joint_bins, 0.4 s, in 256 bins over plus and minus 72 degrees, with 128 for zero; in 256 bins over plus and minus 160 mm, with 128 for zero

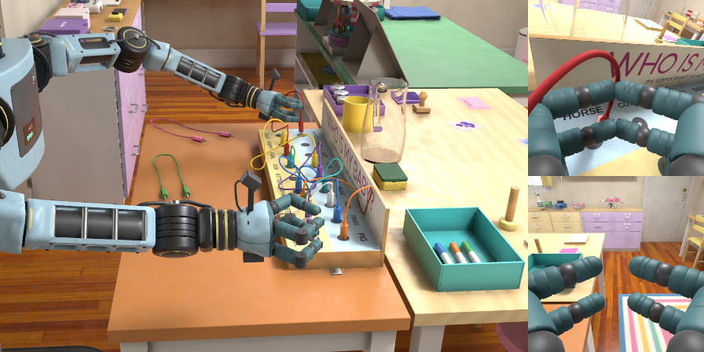R joints 110 84 -122 99 -40 -20 -138, 642 -458 226, 100 0 0, 0 -100 1, 19, tips 19 -18 109, 19 18 109, -19 18 109, -19 -18 109. L joints 90 46 -129 46 -131 -37 -18, 741 369 103, 86 -47 -18, -42 -87 24, 0, tips 19 5 109, 19 -6 109, -19 -5 106, -19 5 106. Torso joints 563. Base. Camera 461 -1283 696, 10 90 -42, 100 -9 2

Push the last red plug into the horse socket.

128 128 128 128 128 128 128 43 128 128 128 128 128 128 128 128 128 128 128 128 117 129 142 124 137 123 99 0 128 128 128 128 128 128 128 128 128 128 128 128 128 128 128 128
